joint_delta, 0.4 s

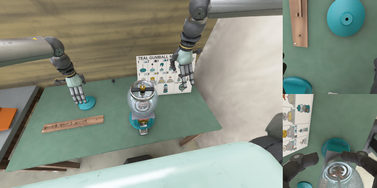R joints 134 41 -132 106 -71 28 -46, 520 -276 338, 1 0 -100, -97 -24 -1, 33, tips 0 -26 129, 23 98 133, 0 24 131, -23 100 132. L joints 108 34 -127 81 -67 20 -41, 604 287 194, -2 -1 -100, 100 5 -2, 126, tips 0 84 140, 23 -83 142, 0 -83 141, -23 -83 141. Torso joints 728. Base. Camera 126 -12 728, 59 -10 -80, -17 -99 0

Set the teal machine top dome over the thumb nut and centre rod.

R500500500500500500500499t500500500i500504496m500500500r500504496 L385496530367525473563500t500500500i500499499m500500500r500500500 B500500500
